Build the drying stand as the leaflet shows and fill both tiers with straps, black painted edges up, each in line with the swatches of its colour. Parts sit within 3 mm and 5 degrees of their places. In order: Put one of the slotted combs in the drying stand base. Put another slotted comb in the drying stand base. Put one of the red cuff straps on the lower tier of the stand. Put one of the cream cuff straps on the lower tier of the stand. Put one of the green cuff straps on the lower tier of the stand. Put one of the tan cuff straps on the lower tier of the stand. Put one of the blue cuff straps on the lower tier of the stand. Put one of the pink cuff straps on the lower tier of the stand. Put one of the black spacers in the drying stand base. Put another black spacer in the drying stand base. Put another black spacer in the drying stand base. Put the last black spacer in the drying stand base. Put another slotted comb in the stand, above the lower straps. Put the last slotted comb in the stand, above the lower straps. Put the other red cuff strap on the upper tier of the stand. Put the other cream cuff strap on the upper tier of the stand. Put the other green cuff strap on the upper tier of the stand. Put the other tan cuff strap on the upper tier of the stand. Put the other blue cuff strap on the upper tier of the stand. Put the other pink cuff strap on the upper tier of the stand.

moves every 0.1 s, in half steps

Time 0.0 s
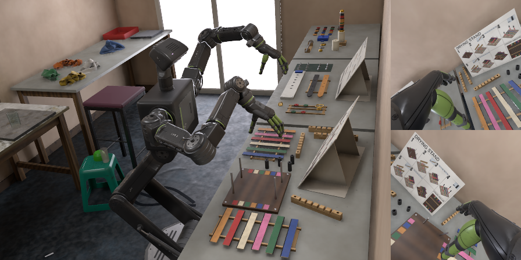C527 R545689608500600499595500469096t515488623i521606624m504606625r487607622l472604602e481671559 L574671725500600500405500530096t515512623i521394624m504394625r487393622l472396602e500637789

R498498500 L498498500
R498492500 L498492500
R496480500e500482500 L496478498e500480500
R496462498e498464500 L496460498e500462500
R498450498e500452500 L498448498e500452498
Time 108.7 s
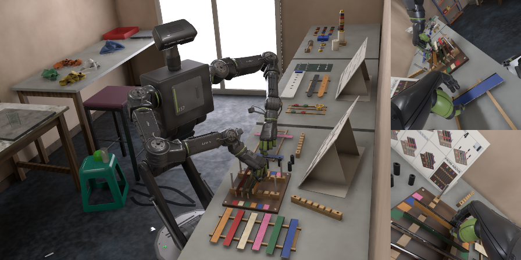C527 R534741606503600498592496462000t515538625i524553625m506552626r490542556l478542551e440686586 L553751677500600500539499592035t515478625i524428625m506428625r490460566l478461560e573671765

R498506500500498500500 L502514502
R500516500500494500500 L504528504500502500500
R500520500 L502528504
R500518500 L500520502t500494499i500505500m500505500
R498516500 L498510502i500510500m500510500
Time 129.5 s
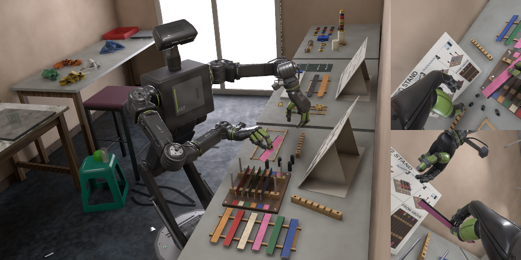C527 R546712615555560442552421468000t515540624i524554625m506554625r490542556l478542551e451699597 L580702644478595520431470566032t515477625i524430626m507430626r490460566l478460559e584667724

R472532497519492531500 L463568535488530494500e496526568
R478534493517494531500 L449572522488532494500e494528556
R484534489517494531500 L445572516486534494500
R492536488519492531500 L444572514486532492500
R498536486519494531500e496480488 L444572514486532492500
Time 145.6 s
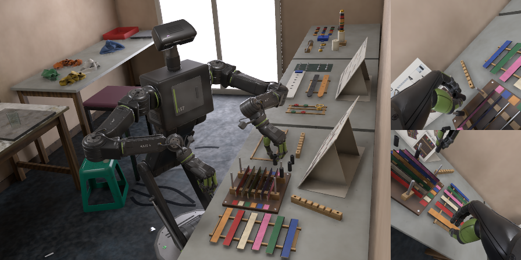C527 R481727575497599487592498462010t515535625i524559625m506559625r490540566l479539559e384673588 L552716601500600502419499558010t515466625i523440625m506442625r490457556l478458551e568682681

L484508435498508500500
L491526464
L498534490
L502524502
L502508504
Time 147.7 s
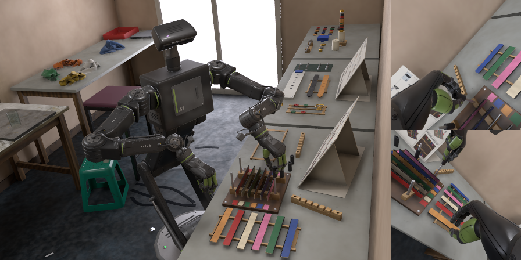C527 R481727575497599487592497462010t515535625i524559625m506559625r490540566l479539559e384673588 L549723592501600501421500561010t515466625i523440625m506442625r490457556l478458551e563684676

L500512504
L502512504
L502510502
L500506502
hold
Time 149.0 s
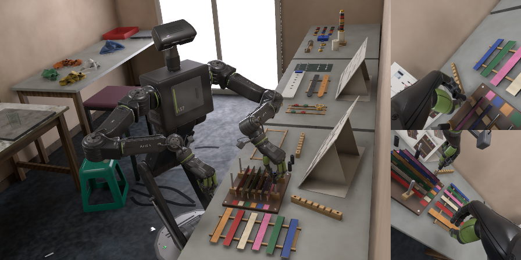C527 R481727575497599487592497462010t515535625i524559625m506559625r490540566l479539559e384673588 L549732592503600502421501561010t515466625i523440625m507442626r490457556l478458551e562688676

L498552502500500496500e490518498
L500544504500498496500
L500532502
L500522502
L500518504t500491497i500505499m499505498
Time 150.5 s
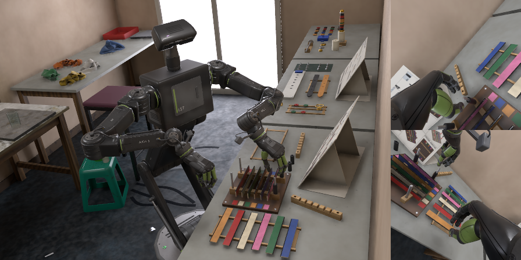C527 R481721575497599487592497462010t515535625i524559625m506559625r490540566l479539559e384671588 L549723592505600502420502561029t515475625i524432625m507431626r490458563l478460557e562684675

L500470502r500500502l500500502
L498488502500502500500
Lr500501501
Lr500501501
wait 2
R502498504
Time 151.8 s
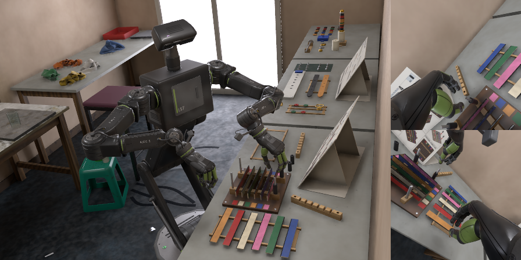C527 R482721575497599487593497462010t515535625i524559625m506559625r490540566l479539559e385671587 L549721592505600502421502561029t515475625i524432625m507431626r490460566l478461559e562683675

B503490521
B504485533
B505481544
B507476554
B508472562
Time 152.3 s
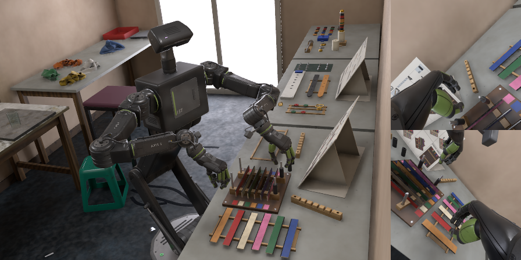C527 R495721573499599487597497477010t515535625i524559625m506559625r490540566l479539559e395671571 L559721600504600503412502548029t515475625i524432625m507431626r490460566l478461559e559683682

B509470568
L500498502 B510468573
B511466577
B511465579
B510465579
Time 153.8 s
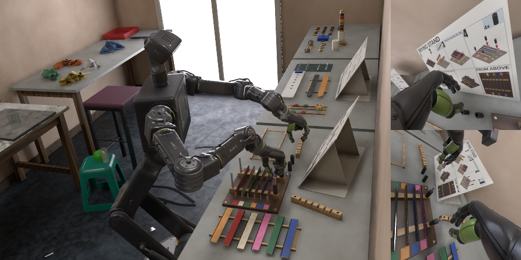C527 R548721582507599489592498539010t515535625i524559625m506559625r490540566l479539559e472671522 L583721642502600505401502486029t515475625i524432625m507431626r490460566l478461559e534683710

hold
hold
hold
hold
hold
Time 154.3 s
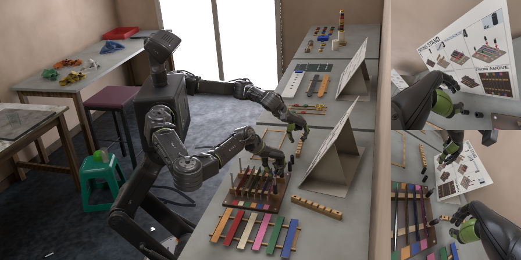C527 R548721582507599489592497539010t515535625i524559625m506559625r490540566l479539559e471671522 L583721642502600505401502486029t515475625i524432625m507431626r490460566l478461559e534683709

hold
R507500522500502500500t500498499i500502500m500502500 L501492524
R517502545502506500500t500489499i500511500m500511500 L505486546
R528504569504508502500t500489500 L510482570
R535506583504510502500 L511478586
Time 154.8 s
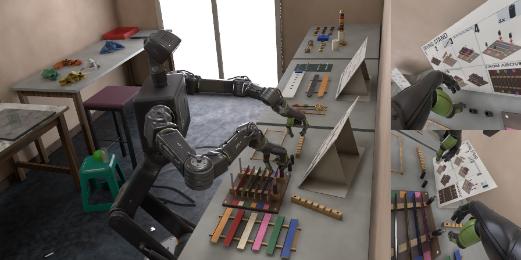C527 R552722593506599491594498535029t515525624i524569625m506569625r490540566l479539559e480673526 L585718653502600505401502486029t515475625i524432625m507431626r490460566l478461559e533682717

R537506591504510502500 L511476594
R537506593504512502500e586516565 L511474596e482484577
R537506593504512502500 L511472596e477480579
R539506591504512502500 L511472596e474484573
R539508591504510502500 L511476592e472486567
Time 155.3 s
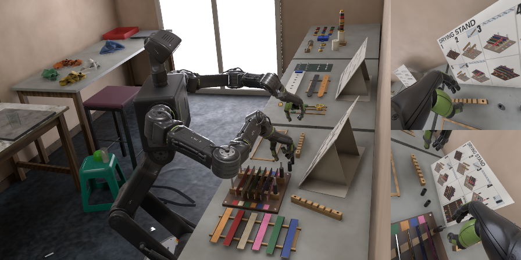C527 R563725618502600494597499524032t515523624i524570625m506570625r490540566l479539559e502678544 L588712679502600505401502486029t515475625i524432625m507431626r490460566l478461559e527679738

R539508591506510502500 L509478584
R537508589506512502500 L506482566
R535512585504512500500 L505484546
R532526575504510500500 L501492524
R524542559504508500500
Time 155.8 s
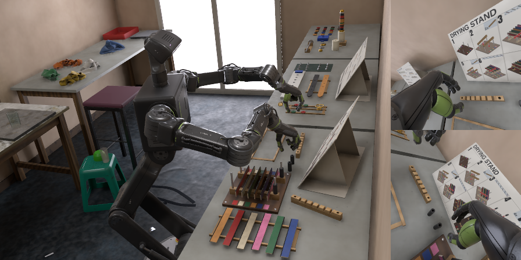C527 R573730641499600498599501514032t515523624i524570625m506570625r490540566l479539559e515683567 L590709692501600505401502486029t515475625i524432625m507431626r490460566l478461559e521676749

R513556534e507524540
R504562512 L498496496
R500556500
R498546498
R498524498
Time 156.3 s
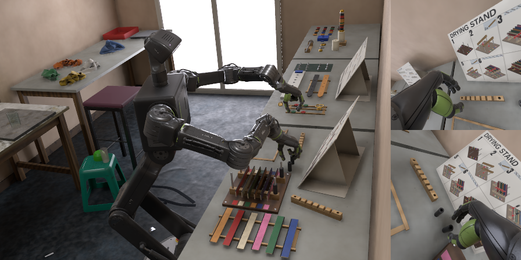C527 R574745644499600499599501513032t515523624i524570625m506570625r490540566l479539559e514690573 L590709692501600505401502486029t515475625i524432625m507431626r490460566l478461559e521676748

hold
hold
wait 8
R498498496 L496498496
L496498494
R496498496
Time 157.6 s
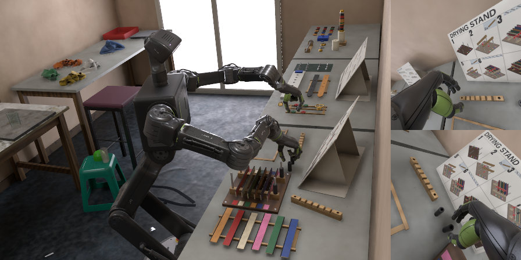C527 R574745644499600499599501513032t515523624i524570625m506570625r490540566l479539559e514690573 L590709692501600505401502486029t515475625i524432625m507431626r490460566l478461559e522676748

hold
R498498498
R498500498
R500514498
R502530496500500498500t500506500i500496500m500496500
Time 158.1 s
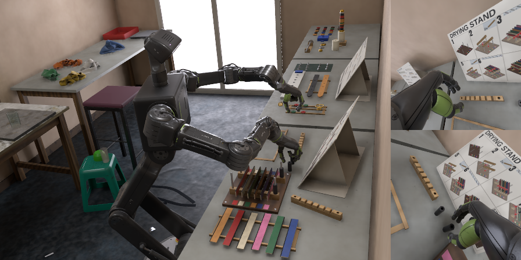C527 R574747643499600499599501513032t515524624i524570625m506570625r490540566l479539559e514691573 L590709692501600505401502486029t515475625i524432625m507431626r490460566l478461559e522676748

R500534498
R500530498t500506500i500496500m500496500
R498518498t500505500i500496500m500496500
R498504498t500504500i500496500m500496500
Rt500504500i500496500m500496500
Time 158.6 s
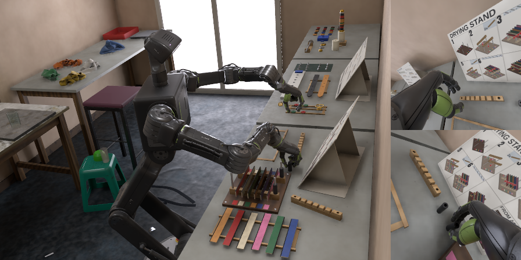C527 R575753643500600499599500514016t515532625i524563625m506563625r490540566l479539559e512694574 L590709692501600505401502486029t515475625i524432625m507431626r490460566l478461559e522676748

Rt500505500i500495500m500496500
Rt500505500i500495500m500496500
Rt500500499i499500500m500495500
Rt500503499i499498500m501500500
Rt501508498i499496499m500499499r500500499l500500499
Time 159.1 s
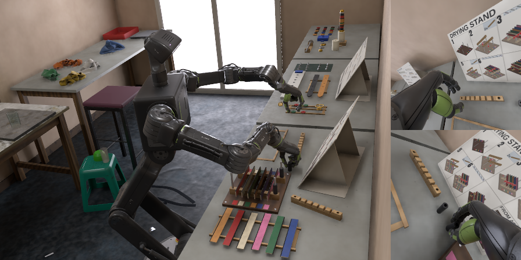C527 R575753643500600499599500513012t515533625i524561626m506560626r490540566l479539559e513694574 L590709692501600505401502486029t515475625i524432625m507431626r490460566l478461559e522676748

Rt501511497i500495498m500498498r500500497l501500497
hold
R498496498i499494498m500496498r500500497l501501497 L498500496t500502500i500498500m500498500
R500482490502496498500r500500497l501500497 L494512486500504500500
R503466478502490498500l500500498e503476474 L489528472500508500500
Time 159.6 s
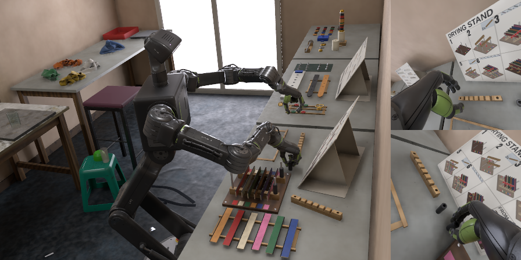C527 R575751642501600500599499516010t515535624i524561626m506560625r490540561l479539555e512694573 L589711690501600505401502488032t515477625i524430625m507429626r490460566l478461559e522677748

R507460456500480500500t501509497r500500497l500500498 L485544454498510500500
R512460438500470500500t501510497l500501498 L484558441498512500500
R514460426500464500500i499493498r500501497l500501498 L482566437498514502500
R514460426500462502500 L482566435498516502500
R508460432500462500500t501511497l500501499 L482568437496516500500e505532470
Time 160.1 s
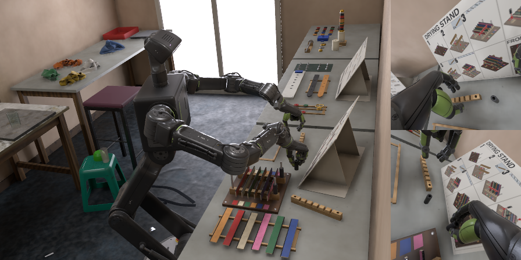C527 R579740625500600499590500544010t515535624i525560626m506560625r490541558l479540552e509685558 L585728674500600503400500501033t515477625i524430625m507429626r490460566l478461559e523685742

R502460438500462500500m500496499r500501499l500501499 L482568437496514500500e505530468
R490462446500462500500t501512497i498493498m500495499 L482564439498514500500
R482464451502462500500m500495498r499501499l500501499 L482558443498514500500
R469468461500462500500r499501499 L485548456498510500500
R459470469500462500500t502512496 L489532470498506500500
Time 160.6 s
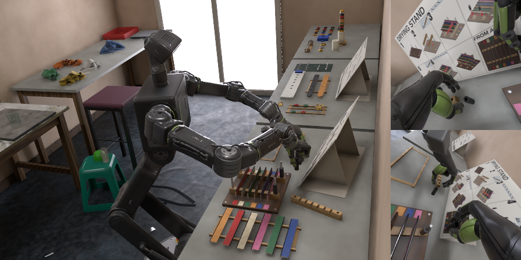C527 R575731612501600499569500572010t515536625i524561626m506560625r490542556l478542551e503678545 L582744660500600501401500512033t515477625i524430625m507429626r490460566l478461559e524693733

R451472474500462502500 L494514486498504500500
R443474480500464502500
R436476486500464500500e473490471
R430476490500462500500e475486473
R424476494498462502500
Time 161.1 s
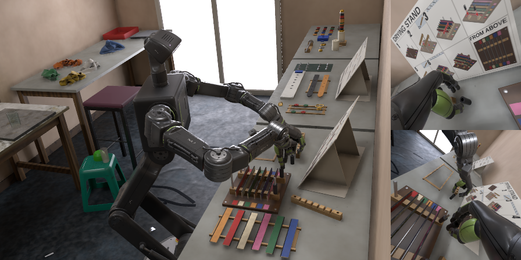C527 R559725607501600500541500591009t515536625i524561626m506560625r490542556l478542551e495675536 L581745658500600500401500514033t515477625i524430625m507429626r490460566l478461559e524695732

R420478495498462502500
R418478497500462502500
R418480499500462502500
R416480501500462502500
R416480499500462502500
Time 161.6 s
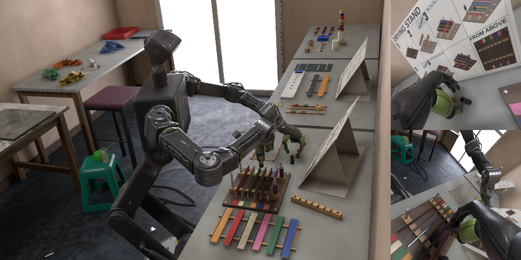C527 R537719607501600500507500600009t515536625i524561626m506560625r490542556l478542551e487674530 L581745658500600500401500514033t515477625i524430625m507429626r490460566l478461559e524695732

R416478499498462502500
R416478499498462502500e480486485
R418478501500464502500
R418482499500464502500
R422494500498464502500
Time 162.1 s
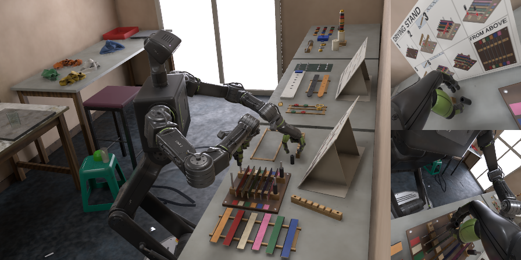C527 R515714606501600500472501596009t515536625i524561626m506560625r490542556l478542551e480672526 L581745658500600500401500514033t515477625i524430625m507429626r490460566l478461559e524695732

R434510500498470500500
R460528501500482500500
R484538501
R496526502
R500508502500500502500
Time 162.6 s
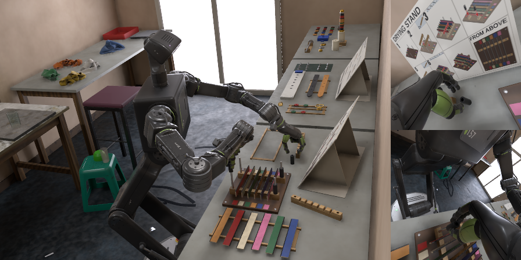C527 R508721606501600500462501592009t515536625i524561626m506560625r490542556l478542551e478675525 L581745658500600500401500514033t515477625i524430625m507429626r490460566l478461559e524695732

hold
R498498502
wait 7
R498498504 L500498504
hold
hold
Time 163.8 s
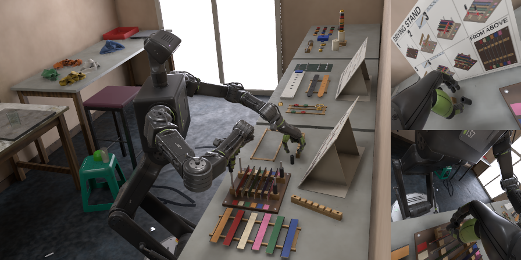C527 R508721606500600500462500592009t515536625i524561626m506560625r490542556l478542551e478675525 L581745659500600500401500514033t515477625i524430625m507429626r490460566l478461559e524695732

hold
R502502506500500504500
R504508510502500506500
R502512510502500506500
R500512506
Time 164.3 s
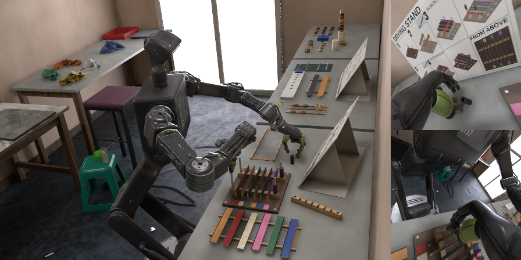C527 R509723608497600500462498592009t515536625i524561626m506560625r490542556l478542551e480676526 L582745659500600500401500514033t515477625i524430625m507429626r490460566l478461559e524695732

R498512502t502511496i498492497r500501499
R498510500
R498506500
R498502502
hold
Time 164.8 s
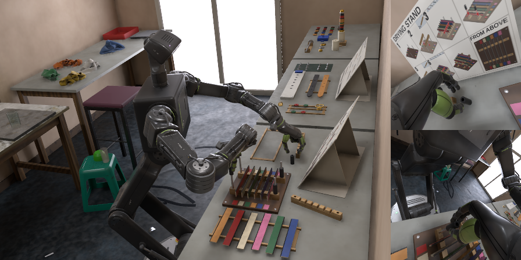C527 R509725608496600500462498592010t515535624i524561625m506559625r490543556l478542551e480677527 L581745659500600500401500514033t515477625i524430625m507429626r490460566l478461559e524695732

hold
hold
hold
hold
R498518502500500498500
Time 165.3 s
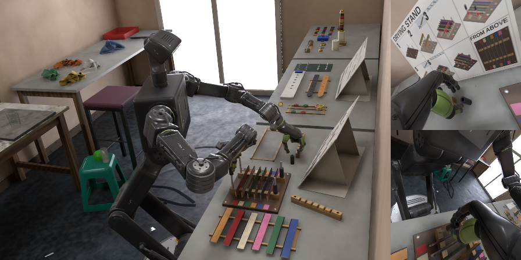C527 R509726608497600500462498592010t515535624i524560625m506559625r490543556l478542551e480677527 L581745659500600500401500514033t515477625i524430625m507429626r490460566l478461559e524695732

R498540500502500496500e492512500
R496552500502500496500e492512500
R498552500504500496500
R498546500502500496500
R498534500
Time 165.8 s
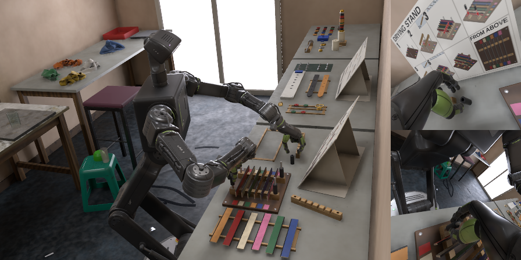C527 R509739607500600502461498592010t516535624i524561625m506559624r490543556l478542551e478681527 L581745659500600500401500514033t515477625i524430625m507429626r490460566l478461559e524695732

R498524502500500498500
R498518502t501509497i499494498m500498499 L498498502
R498508502t500503500i500498500m500499500
Rt500499500i500501500m500501500
R498496502t500497500i500503500m500503500
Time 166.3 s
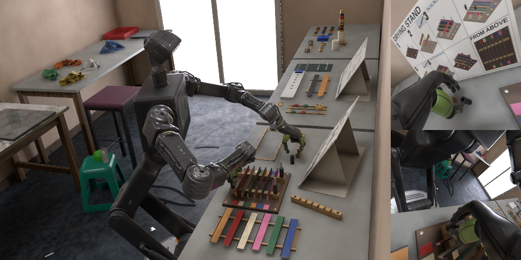C527 R508742608500600503461498592013t516533625i524562626m506560625r490543556l478542551e478683527 L581745659500600500401500514033t515477625i524430625m507429626r490460566l478461559e524695732

Rt500495500i500505500m500505500
Rt500491500i500508500m500509500r500498504l500498504
Rt500493500i500505500m500506501r500499504l500499503
Rt500496500r500498507l501498506
Rl501500503
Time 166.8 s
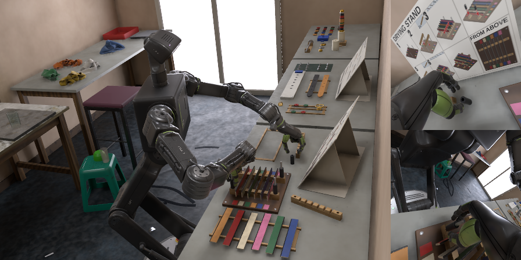C527 R508742608500600503461498592029t515525625i524569626m506568626r490541562l478540556e478683527 L581745659500600500401500514033t515477625i524430625m507429626r490460566l478461559e524695732

R498496500r500500504l500500503 L498500500
R498482500r500500502l500500502 L494516500
R498466502i500499500r500500502 L490534500t500493500i500505500m500506500
R498450502 L492538502
R498442502r500500501l500500501 L496532502500500500500t500494500i500505500m500506500
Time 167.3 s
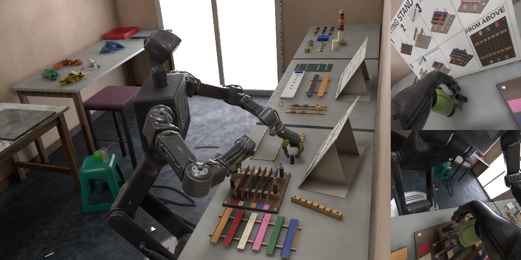C527 R508734608500600503462498592028t515525625i524568626m506568626r490540565l478540558e477681526 L580752659500600500401500514022t515471625i524434625m507434626r490460566l478461559e523697732

R500450502r500500501 L498520502t500495500i500505500m500506500
R500464502 Lt500495500i500505500m500506500
R498480500l501499501 Lt500495500i500505500m500506500
Lt500495500i500505500m500506500
Lt500497499i500501500m500502499
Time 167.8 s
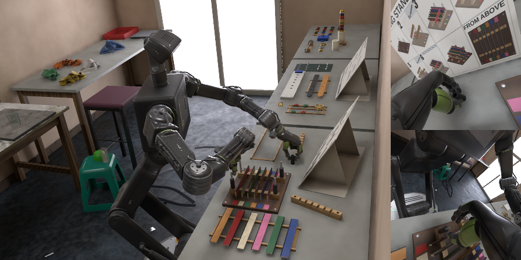C527 R508728607500600503461498592028t515525625i524568626m506568626r490540566l479539560e478678526 L580754659500600500401500514012t515467625i524440626m507442627r490460566l478461559e522699731

Lt501493498i499502499m499503498r500500499
Lt501488496i499504498m499504497r500500497l500500497
Lt501487496i499506498m499505498l501500497
R498498502 Lm500505498r500500497
Li499507498m500506498r500500497l501499498
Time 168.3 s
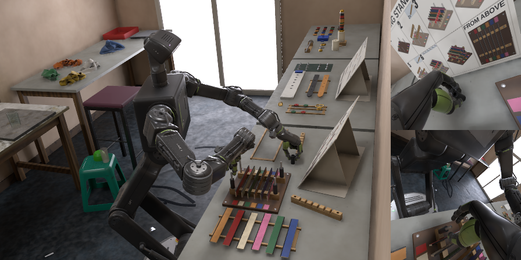C527 R508728608500600503462498592028t515525625i524568626m506568626r490540566l479539560e478678526 L580754659500600500401500514010t515465624i524439626m506442625r490460562l479461556e522699731

R498494502 L498494500l501499498
R500472502 L490480498500504500500r500500497l500500498
R506452498500504500500t500497500i500503500m500503500 L478466493500508500500l500500498
R532456485500516500500 L456456487500516500500r500499497l500500498e503480516
R563474470500528500500 L433452478500524500500e503478518
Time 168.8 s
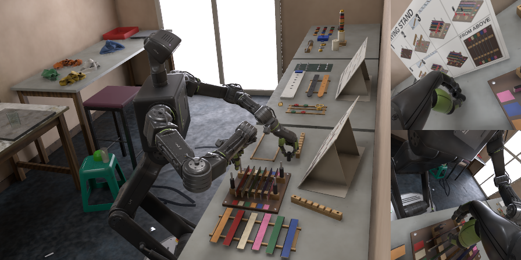C527 R514720605500600503469497595033t515522625i524570626m506571626r490540566l479539560e478675525 L574747656500600500403500522009t515465624i524440625m506442626r490459558l479460553e522696734

R581492463498536500500 L421450475500528500500l500499498
R587506461498538500500e504494500 L417450473500530500500r499499499
R589512461500538500500e510496504 L417450473502530502500
R587514461498538500500 L417450473502530502500
R587514461498538500500 L415450471500530502500r500499499l500499499
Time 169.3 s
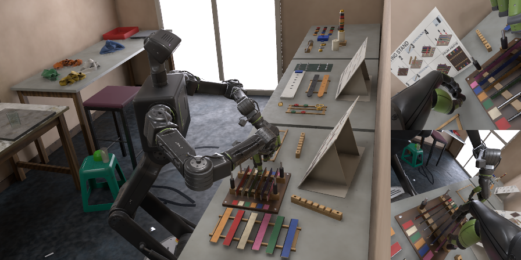C527 R537723594500600502504498600034t515522625i524571626m506571626r490540566l479539560e479674526 L552733648500600501412499548009t515465624i524440625m506442626r490458557l478459551e523692737

R587514459498538498500 L415448471500530500500
R587512461498540498500 L417448473500532500500
R589512461498540498500 L417448473500532502500e517478483
R589512461498538498500 L417450473500530502500e521476475
R589512461498538500500e537498523 L419454473500530500500
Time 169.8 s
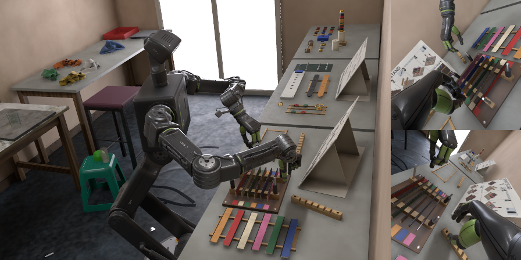C527 R562727583500600501539499592034t515522625i524571626m506571626r490540566l479539560e486676530 L530720640500600501429500570009t515465624i524440625m506442626r490458556l478458551e527687732

R587514461498540500500 L425470476500528500500
R587514461498540498500 L435490480500524502500
R581526465498536498500 L460516489
R571540470498532498500 L486530498
R547558481498520498500 L498522502
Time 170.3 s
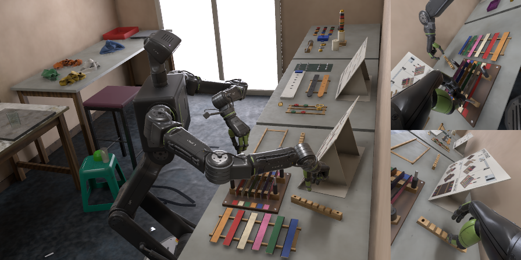C527 R583735573500600501567500575034t515522625i524571626m506571626r490540566l479539560e496678538 L519722636499600501439499579009t515465624i524440625m506442626r490458556l478458551e528689727

R522568493498510498500 L500506502
R506564500e509524518
R498550502
R498528502
R498508502498500500500 L498498502500502500500
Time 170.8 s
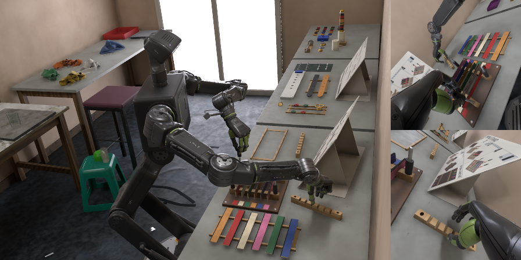C527 R585748572501600500568500573034t515522625i524571626m506571626r490540566l479539560e498684542 L519722636499600501439499579009t515465624i524440625m506442626r490458556l478458551e528689727

hold
hold
hold
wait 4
R498498502 L498502506494498498500
L496504508490498496500
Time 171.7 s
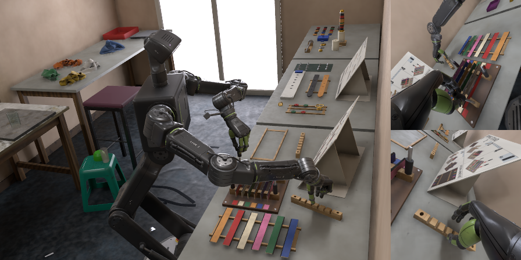C527 R585748572501600499568500573034t515522625i524571626m506571626r490540566l479539560e498684542 L519722636500600499439501580009t515465624i524440625m506442626r490458556l478458551e528690728

L496508508492498498500
L496510504
L498512502
L500512500
L500508502
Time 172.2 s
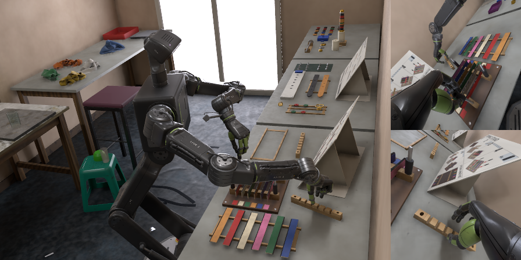C527 R585748572501600499568500573034t515522625i524571626m506571626r490540566l479539560e498684543 L519725637501600496439504579009t515465624i524440625m506442626r490458556l478458551e525693731

L498502502
Lt500488497i498508498m500505498r500499500
hold
hold
hold
